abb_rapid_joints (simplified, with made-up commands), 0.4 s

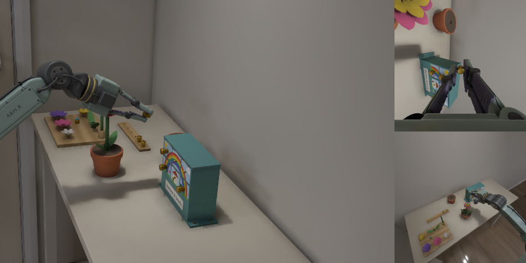R joints 79 84 -60 114 75 -60 106, 812 -146 209, 87 21 -45, 42 20 89, 13. Torso joints 564. Base. Camera 683 -1509 746, 18 90 -39, 98 -17 8
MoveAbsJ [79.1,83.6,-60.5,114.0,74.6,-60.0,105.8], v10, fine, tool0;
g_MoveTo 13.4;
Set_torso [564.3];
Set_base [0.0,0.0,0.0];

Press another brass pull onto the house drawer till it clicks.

MoveAbsJ [88.2,61.9,-65.3,114.2,70.6,-39.6,88.4], v300, fine, tool0;
g_MoveTo 0.0;
Set_torso [567.3];
Set_base [0.2,-0.2,0.0];
